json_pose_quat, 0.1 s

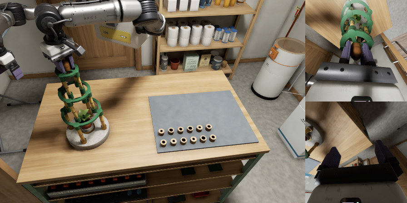R 619 -235 281, 0 0 -100, 0 -100 0, 94. L 605 120 426, 0 0 -100, 96 -27 0, 28. Base. Camera 1030 642 882, -63 -26 -73, -40 92 2
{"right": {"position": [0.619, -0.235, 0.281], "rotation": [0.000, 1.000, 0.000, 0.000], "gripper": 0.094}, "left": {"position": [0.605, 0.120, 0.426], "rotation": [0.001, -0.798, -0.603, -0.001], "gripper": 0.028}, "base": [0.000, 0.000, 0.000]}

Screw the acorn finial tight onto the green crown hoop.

{"left": {"position": [0.605, 0.120, 0.425], "rotation": [0.000, -0.924, -0.383, -0.002], "gripper": 0.022}}
